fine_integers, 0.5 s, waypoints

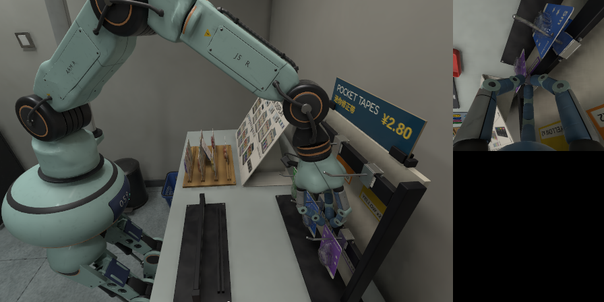R 623 -258 164, 28 -21 -93, 96 -1 29, 10, tips 0 -15 146, 10 6 147, -11 6 147. Base. Camera 400 -563 530, 3 85 -53, 100 -5 -2
62277,-25790,16376,20127,19204,812,1010,0,-1502,14617,1016,589,14657,-1072,622,14688,0,0,0

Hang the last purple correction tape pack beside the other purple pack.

51571,-24870,16674,20711,20366,-1032,1031,0,-1580,14629,1045,593,14666,-1045,574,14614,-3,-22,1
